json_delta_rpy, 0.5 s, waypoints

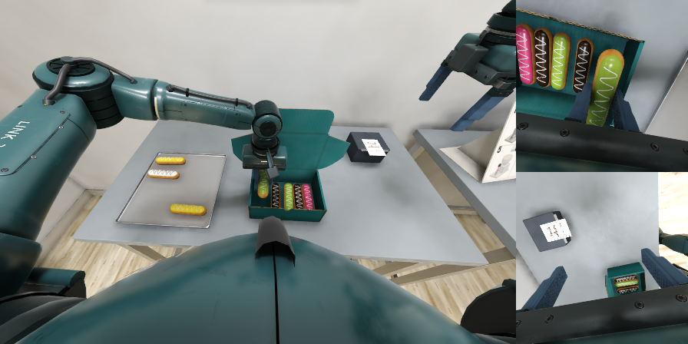R 479 -371 324, 1 0 -100, -100 0 -1, 110. L 422 10 107, -1 0 -100, -1 100 0, 30. Base. Head 4 50. Camera 106 5 523, 64 4 -77, 7 -100 0

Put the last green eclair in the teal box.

{"right": {"position": {"x": 0.1, "y": -0.1, "z": 0.5}}, "left": {"position": {"x": 0.9, "y": -0.8, "z": -23.8}, "rotation": {"roll": -0.2, "pitch": -0.2, "yaw": 0.0}, "grip": 0.26}, "base": {"forward": -0.1, "left": -0.1, "turn_left": 0.0}}
